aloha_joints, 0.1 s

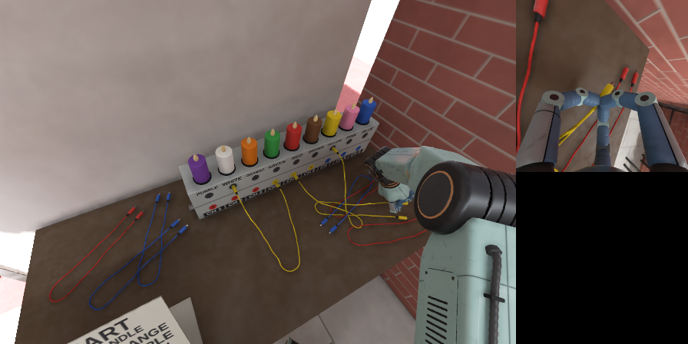R joints -13 52 74 127 -51 -5, 638 2 53, 25 -55 -80, -62 -72 30, 1, tips 0 -11 133, 4 2 130, -8 7 133. Torso joints 270. Base. Head 30 51. Camera 39 248 714, 54 32 -78, 51 -86 0
[-0.227, 0.916, 1.290, 2.222, -0.888, -0.096, 0.01, 0.000, -0.011, 0.133, 0.004, 0.002, 0.130, -0.008, 0.007, 0.133, 0.270, 0.000, 0.000, 0.000, 0.530, 0.890]

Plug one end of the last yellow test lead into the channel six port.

[-0.227, 0.916, 1.289, 2.223, -0.889, -0.095, 0.00, 0.000, -0.002, 0.127, -0.004, -0.002, 0.124, 0.003, -0.002, 0.124, 0.270, 0.000, 0.000, 0.000, 0.530, 0.890]
